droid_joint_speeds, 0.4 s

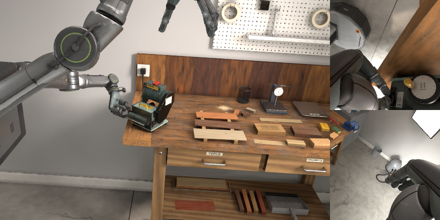R joints 120 7 36 13 -115 27, 710 43 1613, 0 0 -100, 100 0 0, 114, tips 18 -13 147, 25 124 148, 5 125 149, -15 125 145, -33 123 122. L joints 11 66 29 120 -101 103, 463 759 963, 78 -62 -6, 37 39 85, 0, tips 13 -48 144, 20 -66 146, 8 -51 81, -12 -49 73, -25 -46 66. Torso joints 821. Camera 668 -899 1816, 0 90 -44, 100 3 6

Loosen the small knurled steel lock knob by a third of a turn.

[0.01, -0.01, 0.02, 0.00, -0.02, 0.01, 0.00, 0.000, 0.000, 0.000, 0.000, 0.000, 0.000, 0.000, 0.000, 0.000, 0.000, 0.000, 0.000, 0.000, 0.000, 0.000, -0.25, 0.07, 0.29, 0.19, 0.23, -0.08, 0.84, 0.005, 0.024, 0.003, -0.002, -0.010, 0.003, 0.000, 0.000, 0.006, 0.000, 0.000, 0.003, 0.000, 0.001, 0.006, 0.000]
